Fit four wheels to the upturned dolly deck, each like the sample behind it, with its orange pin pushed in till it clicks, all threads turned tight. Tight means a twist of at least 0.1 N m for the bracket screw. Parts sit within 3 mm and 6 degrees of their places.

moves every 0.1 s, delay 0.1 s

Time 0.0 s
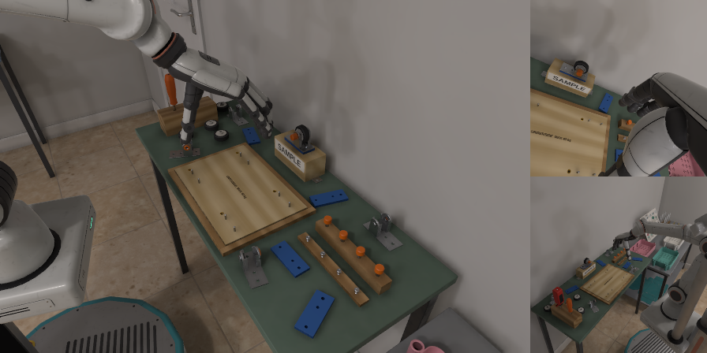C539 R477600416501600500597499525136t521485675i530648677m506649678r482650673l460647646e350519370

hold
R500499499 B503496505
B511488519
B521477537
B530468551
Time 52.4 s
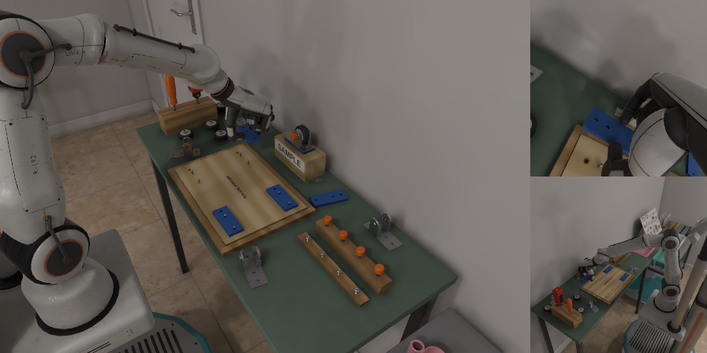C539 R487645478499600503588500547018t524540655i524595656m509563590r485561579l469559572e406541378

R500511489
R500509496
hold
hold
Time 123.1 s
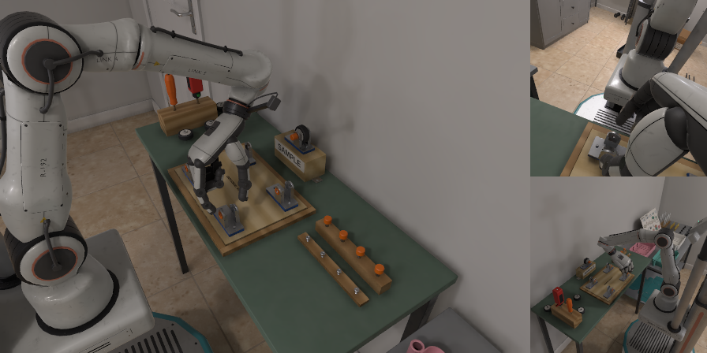C539 R476639404516595472413501450035t521527676i521606678m509562605r486557593l469555584e417544381

Rt500499501i500502501
Rt500490502i500513502
Rt500477502i499525501
Rt500466499i500535498
Rt501473498i501524497
Rt500481497i501515497
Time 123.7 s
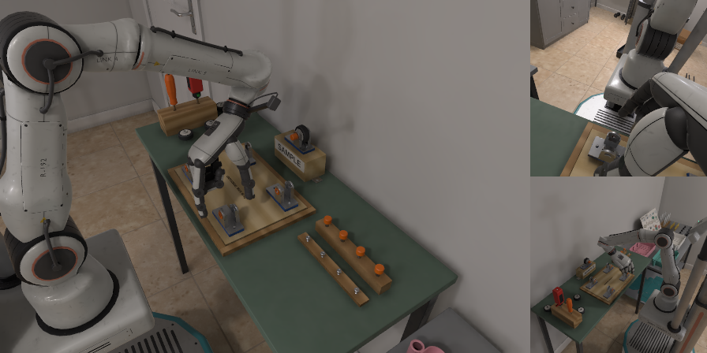C539 R476639404517595472413501450073t521503679i521634680m509562605r486557593l469555584e417544381

hold
hold
hold
R501499499500499501500t500506501i500493501
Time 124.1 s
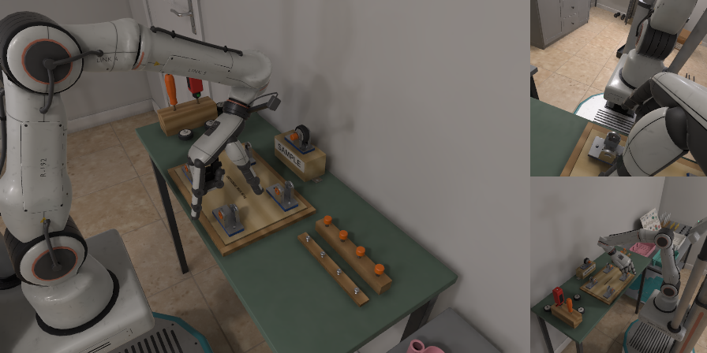C539 R476639404517595472413501450098t521485675i522646677m509562605r486557593l469555584e417544381

R504497498500497502500t500512501i500488501
R507496497500496502500t500515501i500489500
R509495496501495503500t500513500i500493499
R510495495501493504500t500512500i500492499
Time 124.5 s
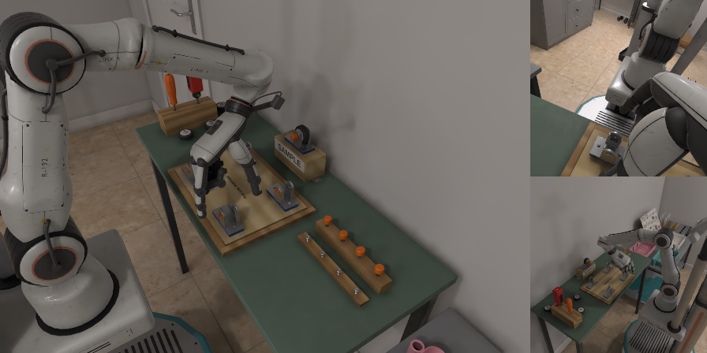C539 R477638403515595473415499447079t521497677i522633679m509562605r486557593l469555584e418545382

R512495495500491505500t500512500i500488500
R513494495500490506500t500513500i500488500
R515494494501489506500t500511500i500488499
R515496493501488507500t500509497i500488492
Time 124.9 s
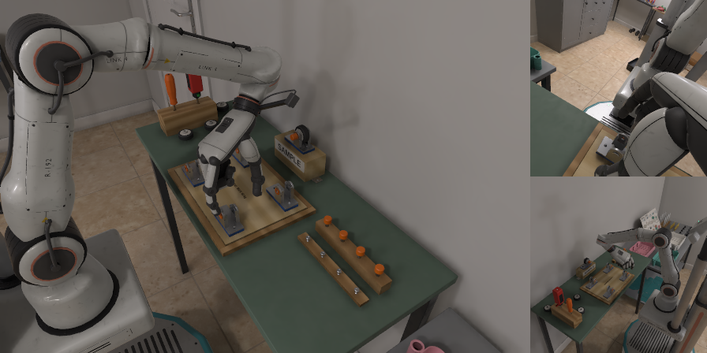C539 R482636402511596476423492437057t521513677i522621678m509562605r486557593l469555584e420546383

R514497494501488507500t500509491i500488485
R514497494501488507500t501510483i502488481
R514497494500488507500t500506487i502490487
R514498495500487507500t501503491i502490494
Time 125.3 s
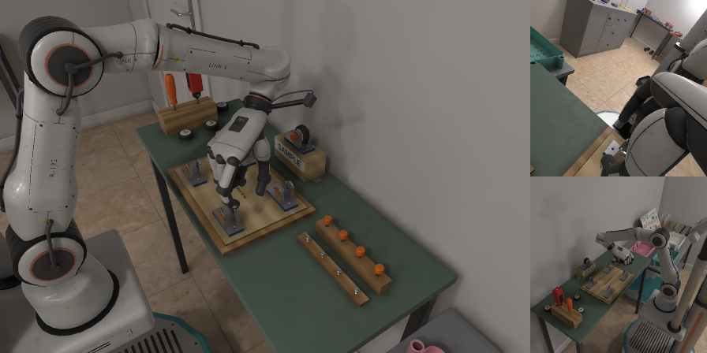C539 R489635400504598479437486423034t522527667i522603662m509562605r486557593l469555584e424547384

R514499495501488506500t502506493
R513500494501488506500t502512495i500495500
R513500494501488507500i500495500
R513501496501488507500t500507499
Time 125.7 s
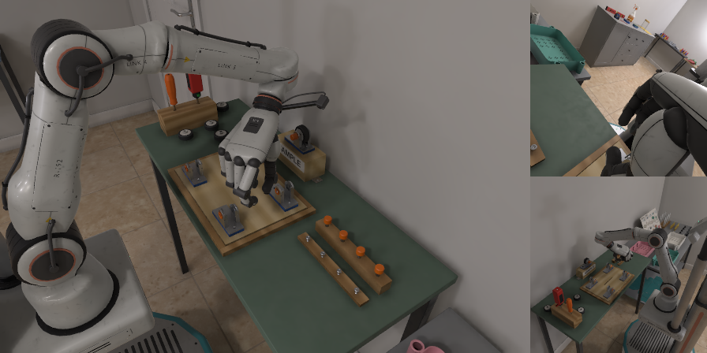C539 R495634398497598480455480413021t524535655i524593656m509562605r486557593l469555584e427549385

R513502496501487507500t500502500
R512502495501487506500i500499500
R512502495501488506500t500502500
R512503495501488507500t500500499i500498499
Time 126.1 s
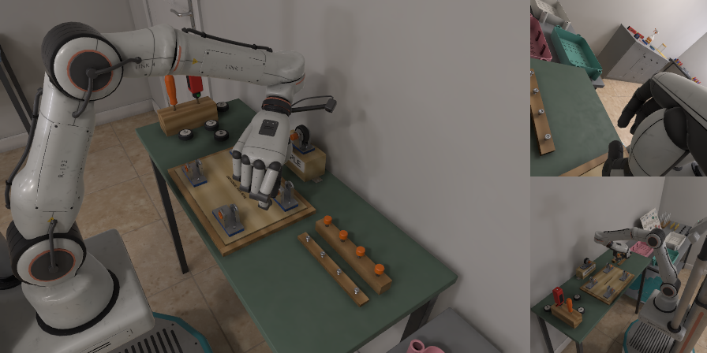C539 R500635396489597479475477406012t524542655i525590656m509562605r486557593l469555584e429550386

R512503495501488507500t501504498i501494498m500500497r500500498l501501498
R512504496502488506500t500501500i500499500m499500500r500500501l501500500
R511504496502488506500t501504499i501497499m500500499r500500498l501500499
R511505496501487507500t500500501i500503501m500500502r500500501l500500501
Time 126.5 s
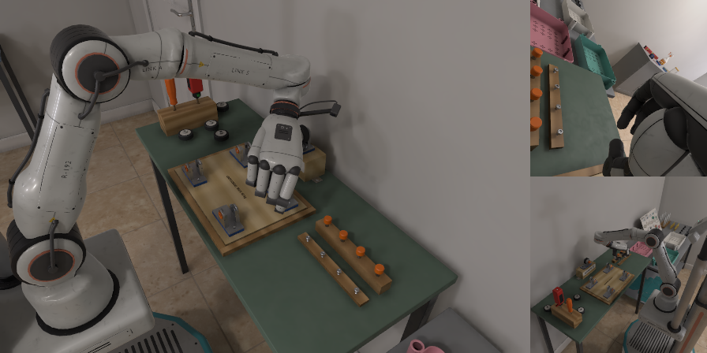C539 R506637395482596478496477403008t524545654i525586655m509562603r486557592l470556583e432551387

R511506496501487507500r500500501l500500501
R511507496501488506500i499502501
R511507496502488506500
R511507496502488506500
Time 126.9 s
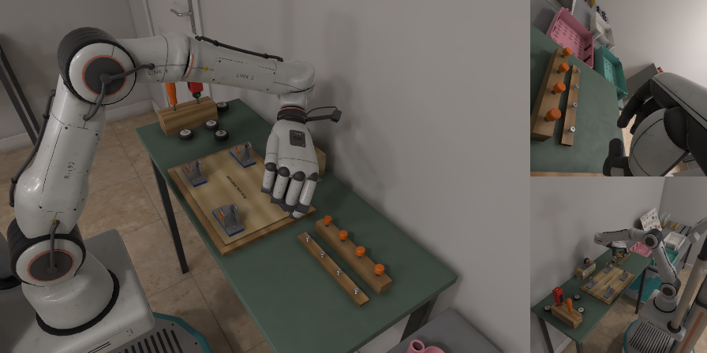C539 R511640393475594475517479404009t525545654i525589656m509562605r486557594l470555585e434553388

R511508496501488506500
R510510496501488507500
R510511496501488507500
R510511496502489505500
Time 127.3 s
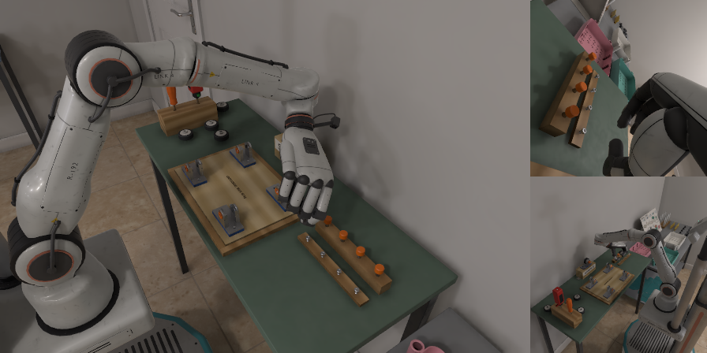C539 R516644392469591471537484409009t525545655i525589657m509562605r486557594l470555585e436554388

R509510497502490505500
R508509497501492504500
R507509497501493503500
R505507498501494502500
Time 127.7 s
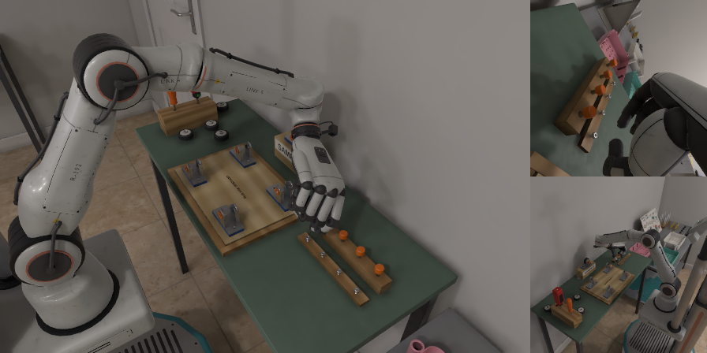C539 R520649390465588467552489415009t525545655i525589657m509562605r486557594l470555585e438555388

R503504498501496501500
R501502499
R500500499500500500500
hold
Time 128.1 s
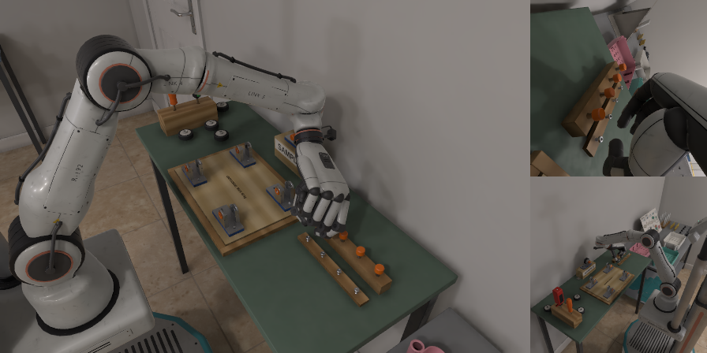C539 R522651390465587466558492419009t525545655i525589657m509562605r486557594l470555585e439556388

hold
R498507500
R498515501500500499500
R498518501
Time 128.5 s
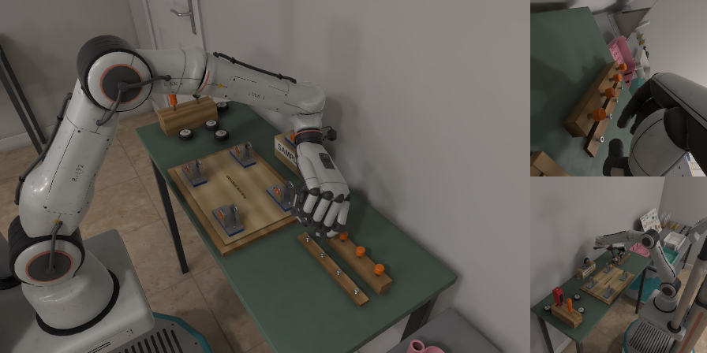C539 R522653390465587466557491419009t525545655i525589657m509562605r486557594l470555585e439556389

R499515500
R499512499
R499508499
R499504499
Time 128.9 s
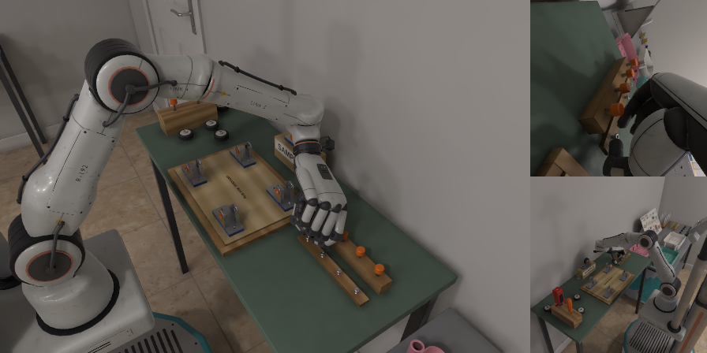C539 R521660390465587466557491419009t525545655i525589657m509562605r486557594l470555585e441558390

hold
Rt501499501
hold
Rt501498502
R499498499t502498502
R499496499
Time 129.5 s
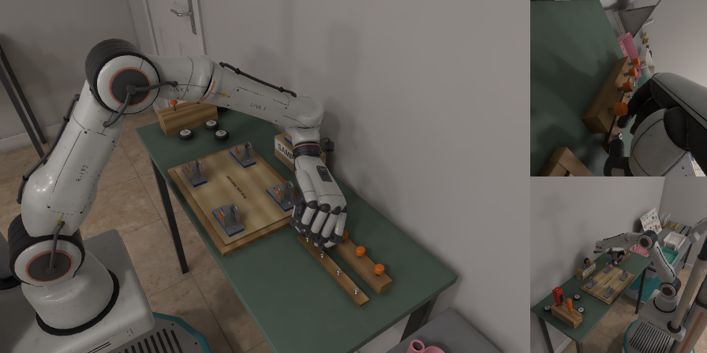C539 R521661390465587466557491419009t524545654i525589657m509562605r486557594l470555585e441558390

R499495499
R499495499
Rt499500500
Rt499501499
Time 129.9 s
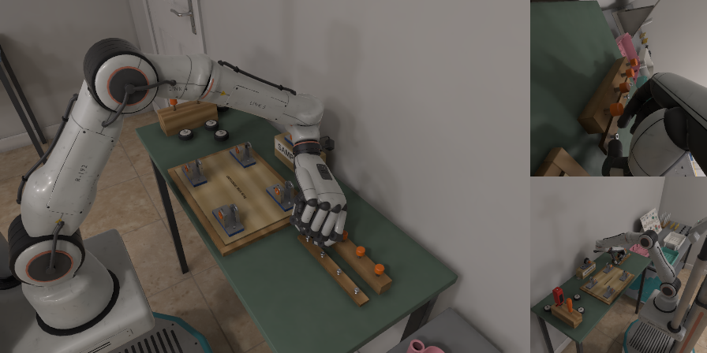C539 R521659390465587466557491418010t525543655i525589657m509562605r486557594l470555585e441558390

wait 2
Rt500505500i501495500
hold
Ri500495500
Rt500503500i500495500
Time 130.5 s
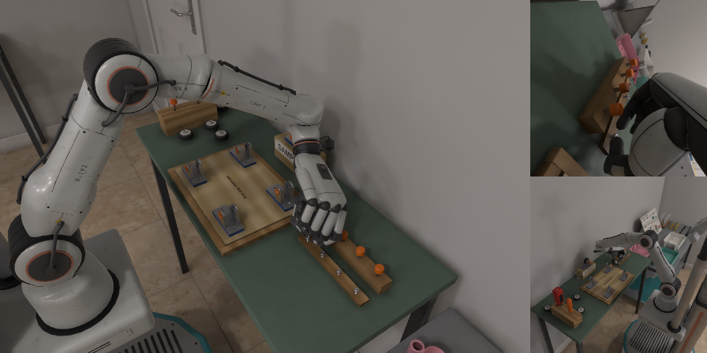C539 R521659390465587466557491419003t524548655i526585657m509562605r486557594l470555585e441558390

Ri500495500
Rt500503500i501495500
Rt500504500i501495500
Rt500504500i501495500
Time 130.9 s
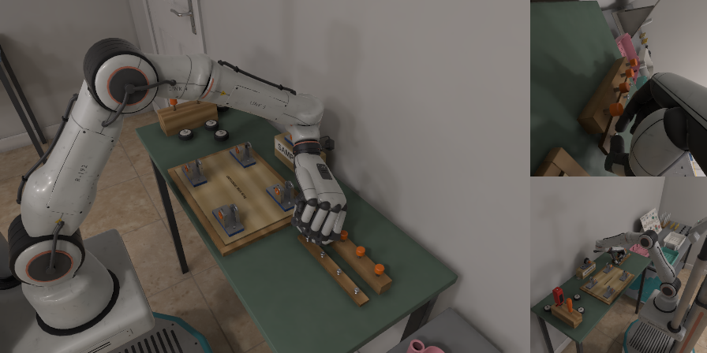C539 R521659390465587466557491419000t524551655i526579657m509562605r486557594l470555585e441558390

Rt500504500i500495500
Rt500501499i500498499
Rt501503497i501496497m500500498r500500498l500500498
Rt501505496i501494495m500500495r500500496l501500496
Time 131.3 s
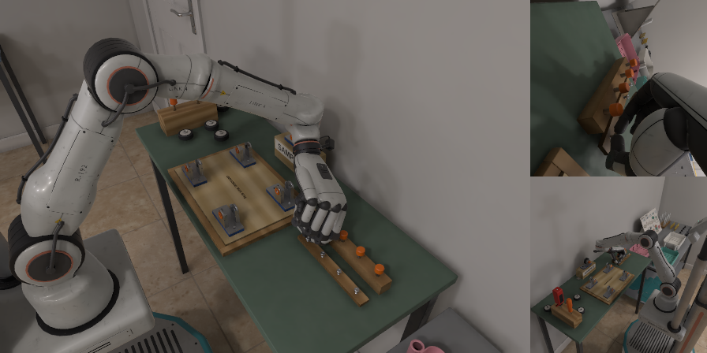C539 R521659390465587466557491419000t524553655i526577658m509562605r486557594l470555585e441558390

R499498499t501506497r500500496l501501496
R499496499t501507497i501494497m500500495r500500496l501501496
R500494499m500500496r500500496l501501496
R500492499m500500496r500500496
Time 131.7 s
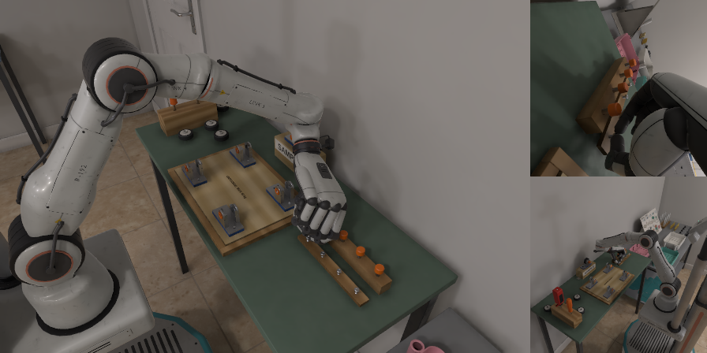C539 R521658390465587466557491419000t525552655i526577657m509562599r486557588l470556579e441557390

R500491499t500507497m500500496r500501496l500501497
R499491499m500500496r499501496l500501497
R499493500m500500496r499501496l500501497
Rm500500496r499501497l500501497
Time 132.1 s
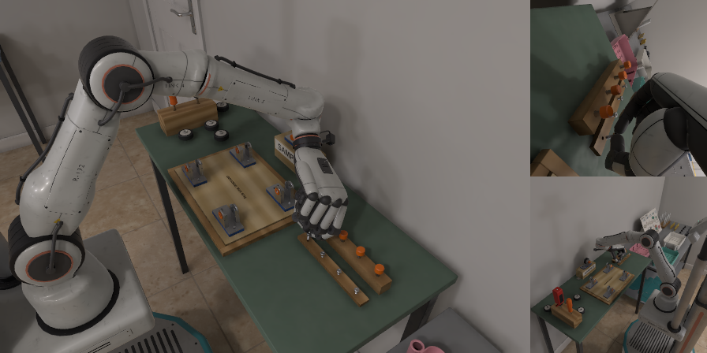C539 R521655390465587466557491418000t525552655i526577657m509562593r486558583l470558575e440556389

hold
Rm500502498r500502498l500501498
hold
R499495499
R499487499501499500500
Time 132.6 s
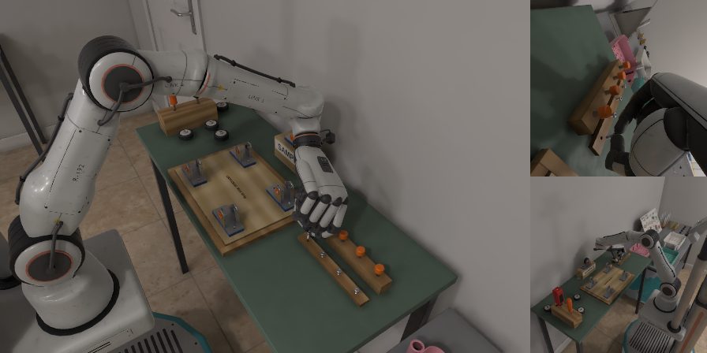C539 R521654390465587466557491419000t525552655i526577657m509564589r486560580l469559572e439556389

R496478502501497500500
R491471507502494501500r499501499
R483472515503490501500
R474478524504487501500
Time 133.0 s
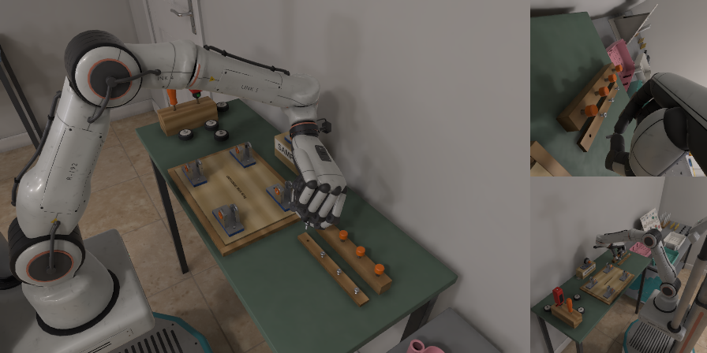C539 R520646391466588466561493421000t525552655i526577657m509564589r486560580l469559572e434553387

R467486530504486502500
R464493532505484502500
R464498532505483502500
R464500532506482502500
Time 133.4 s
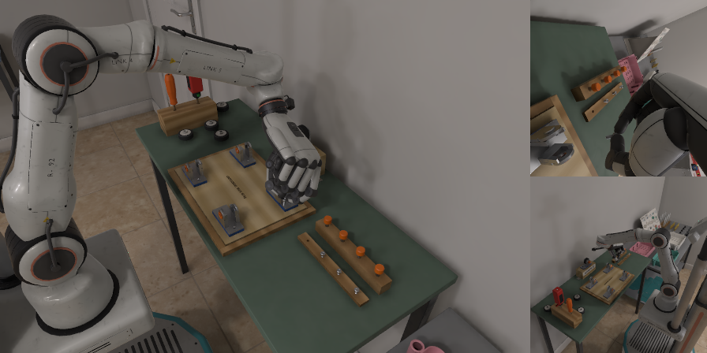C539 R506639403472589464578499437000t525552655i526577657m509564589r485561579l469559572e419545383

R464501532507482503500
R464500531507482503500
R464499531507481503500
R465498531507481502500
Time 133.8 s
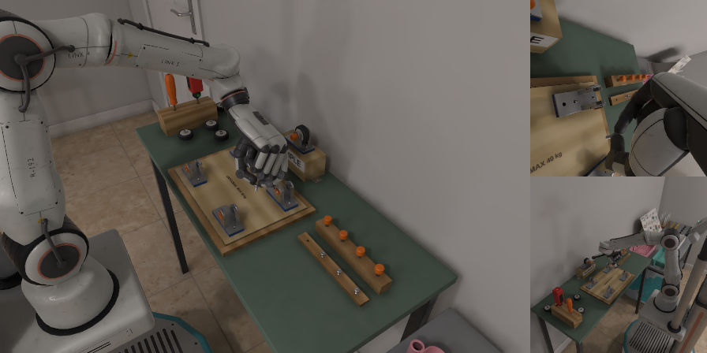C539 R490640417480591464592505461000t525553655i526577657m509564589r485561579l469559572e407541376

R465498531507481502500
R465497531507481503500
R465495531507481503500
R465494531507481503500
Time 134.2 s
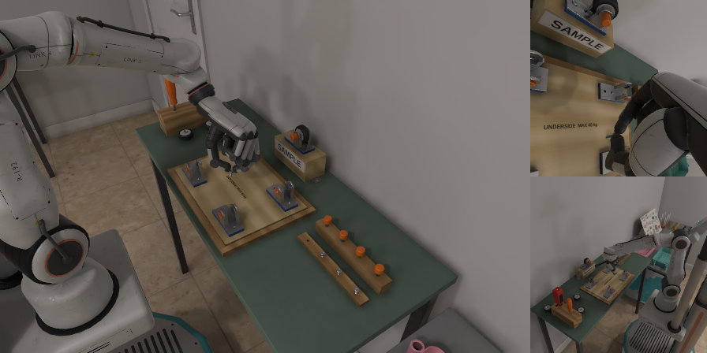C539 R475639431488593467599510491000t525553655i526577657m509564589r485561579l469559572e398540368

R466494531507482503500
R466494532507483503500
R465495532506483503500
R465500531506484503500
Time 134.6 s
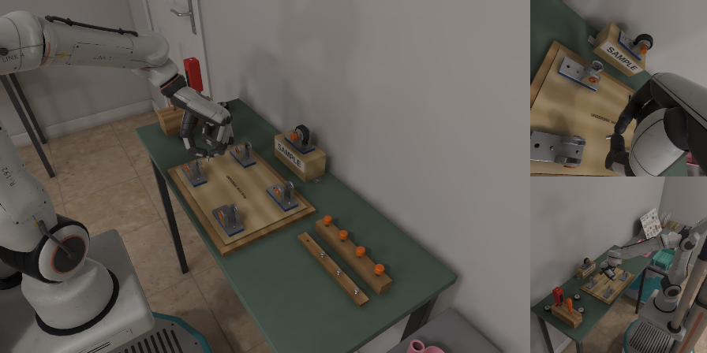C539 R459637445494596472597513521000t525553655i526577657m509564589r485561579l469559572e393539361

R470508527505487503500
R478517521504489503500
R487522513504492503500
R494523505503495502500
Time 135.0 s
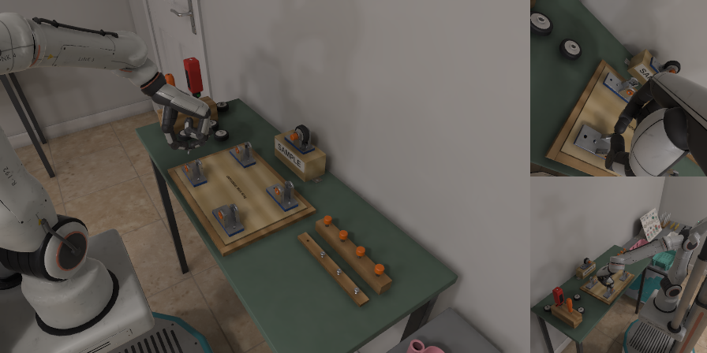C539 R446640457496597476590514542000t525553655i526577657m509564589r485561579l469559572e393539360

R499516500
R501508499
hold
R501499499501500500500
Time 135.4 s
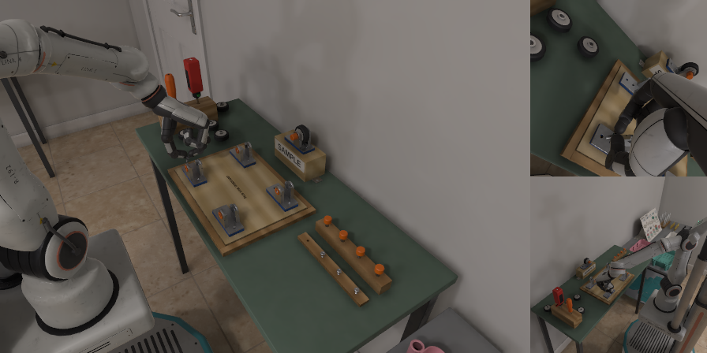C539 R444648458496597478588514546000t525553655i526577657m509564589r485561579l469559572e394539361

hold
R500499499
R499501500
R498505501
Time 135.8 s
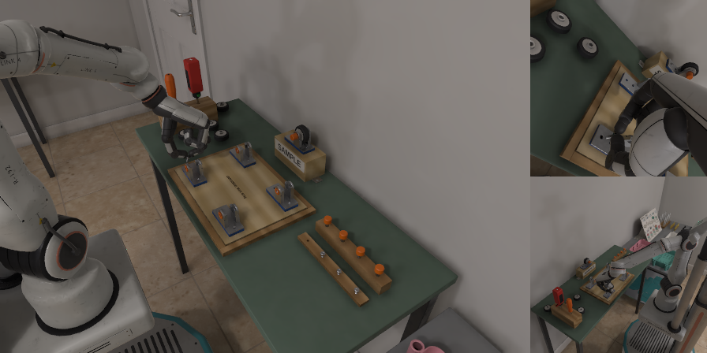C539 R444648458496598478588514546000t525553655i526577657m509564589r485561579l469559572e394539361

R498507501
R500506500
R501504499
R502504499
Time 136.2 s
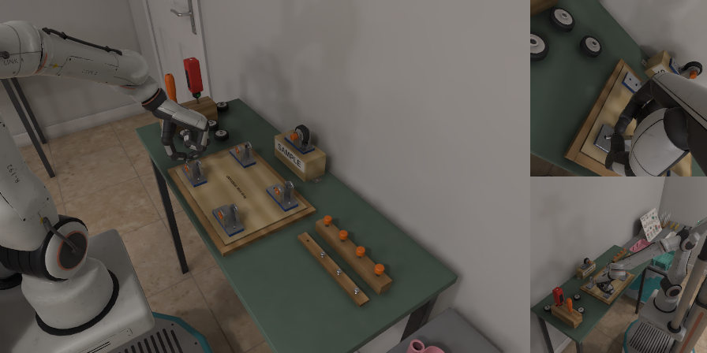C539 R443650459496598478588514546000t525553655i526577657m509564589r485561579l469559572e394539363

R502504499
R502503498
R502503498
R503503498
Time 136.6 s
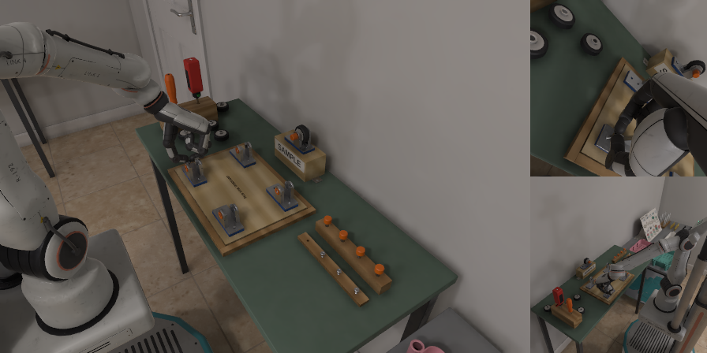C539 R444652459496597478588514546000t525553655i526577657m509564589r485561579l469559572e394539363

R502502498499500498500
R499500499497500494500
R496500501495500489500
R495500502492500486500
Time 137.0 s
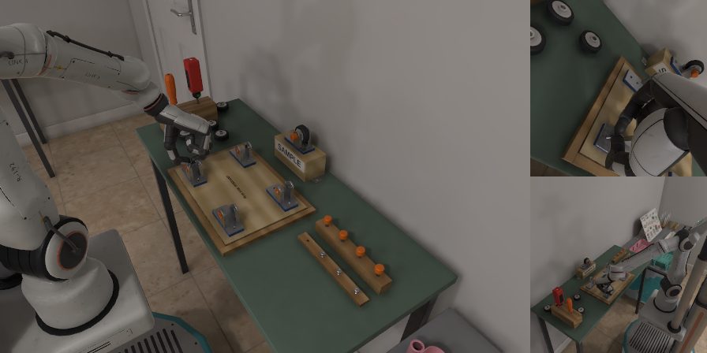C539 R445653458500597476588511546000t525553655i526577657m509564589r485561579l469559572e395539365

R495500502491500485500
R496499502492500485500
R497499501494499488500
hold
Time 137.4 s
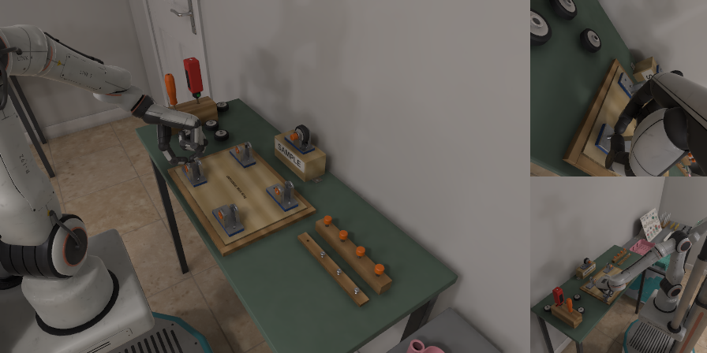C539 R444653459521592466589496545000t525553655i526577657m509564589r485561579l469559572e395540373

hold
hold
hold
R500501500
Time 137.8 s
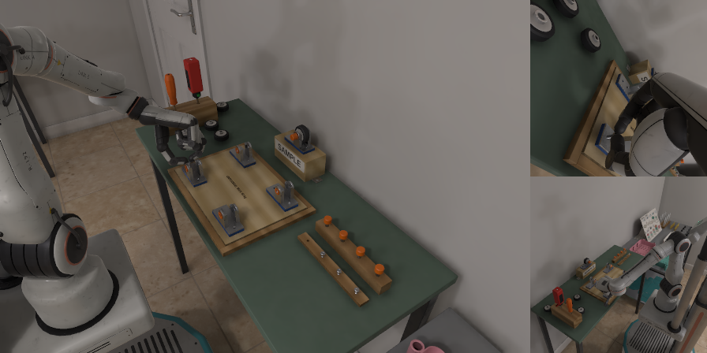C539 R444653459526590464589493546000t525553655i526577657m509564589r485561579l469559572e395540375

R500502499
R500502499
R500503499
R500503499
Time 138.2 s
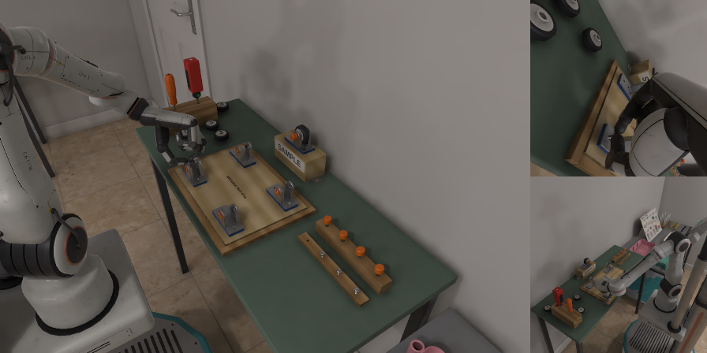C539 R444654459526590464589493546000t525553655i526577657m509564589r485561579l469559572e395540376

R500503499
hold
hold
Rt500505498i501495497
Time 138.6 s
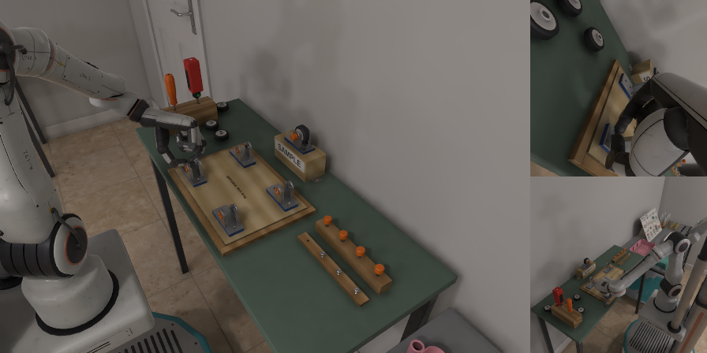C539 R443655459526590464589493546000t524553655i526577657m509564589r485561579l469559572e395540376

R501500498t500502499i500498499
R501499498t500499500i500501500
Rt500498500i500502500
R500498499t500497500i500503500
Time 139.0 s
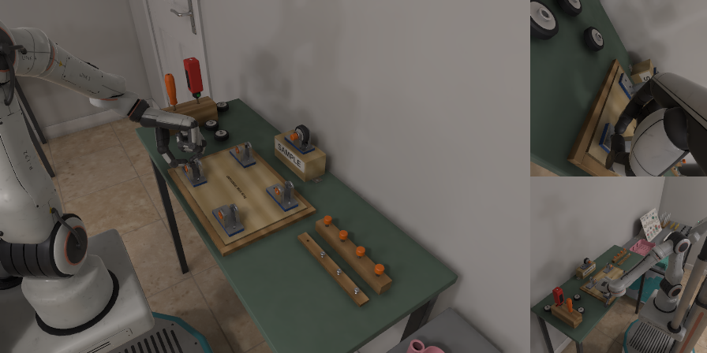C539 R444655459526590464589493546000t524552655i526577657m509564589r485561579l469559572e395540376

R500497499t500495500i499507500m500499505r500499502l501498503
R500492499t500492500i498510500m500499508r500499505l500498504
R501485499500501500500t501495500m500500508r501496507l501497508
R502477498500503500500m499501506r500498509l501499506
